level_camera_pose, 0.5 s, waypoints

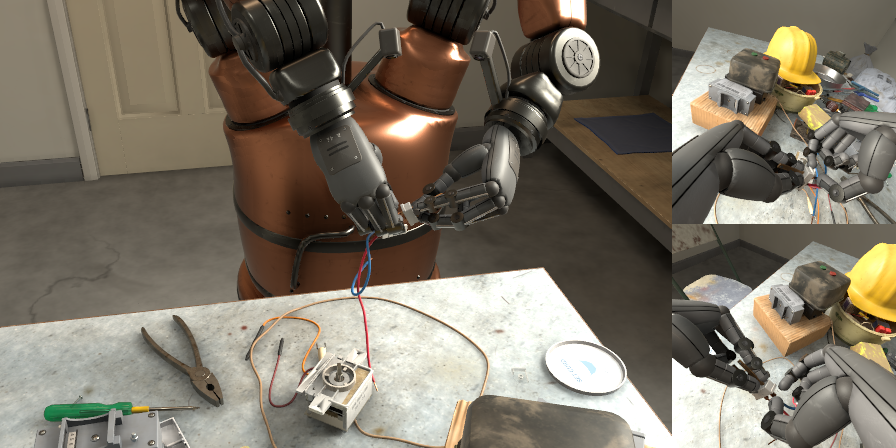R 58 351 598, 45 84 29, 15 25 -96, 3, tips 15 28 91, 15 51 92, 5 36 62, -8 34 55. L 87 341 601, -88 47 -10, -24 -25 94, 0, tips 13 -34 105, 20 -43 106, 5 -43 105, -8 -36 48. Camera 519, 0 51 86, 100 0 0
R515588399545584529515525404003t500500500i500500500m500500500r500500500 L522585400412547490476475594000t500500500i500500500m500500500r500500500

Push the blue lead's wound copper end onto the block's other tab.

R514589400545584529515525404003t500501500m500501500 Lt502492497i500501499m500503498
